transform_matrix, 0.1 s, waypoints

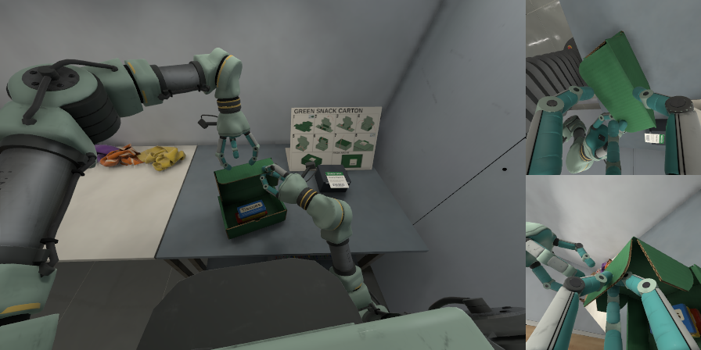R 504 -77 1025, 81 58 -9, -7 -4 -100, 0, tips 0 -10 146, 4 3 145, -5 3 145. L 522 6 1071, -22 -4 -98, 96 18 -22, 64, tips 0 40 147, 35 -20 147, -34 -20 146. Base. Head -8 46. Camera 106 -13 1432, 68 -9 -72, -14 -99 0
right matrix: 0.586 -0.074 0.807 0.504 -0.810 -0.043 0.584 -0.077 -0.009 -0.996 -0.085 1.025; gripper: 0.000; thumb: 0.000 -0.010 0.146; index: 0.004 0.003 0.145; middle: -0.005 0.003 0.145
left matrix: -0.187 0.958 -0.217 0.522 0.982 0.183 -0.038 0.006 0.003 -0.220 -0.975 1.071; gripper: 0.064; thumb: 0.000 0.040 0.147; index: 0.035 -0.020 0.147; middle: -0.034 -0.020 0.146
base: 0.000 0.000 0.000
head: -0.138 0.804

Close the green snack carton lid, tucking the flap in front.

right matrix: 0.587 -0.068 0.807 0.505 -0.809 -0.046 0.585 -0.077 -0.003 -0.997 -0.082 1.025; gripper: 0.030; thumb: 0.000 0.016 0.130; index: -0.023 -0.013 0.119; middle: 0.023 -0.014 0.119
left matrix: -0.190 0.959 -0.211 0.523 0.982 0.186 -0.042 0.003 -0.002 -0.215 -0.977 1.069; gripper: 0.063
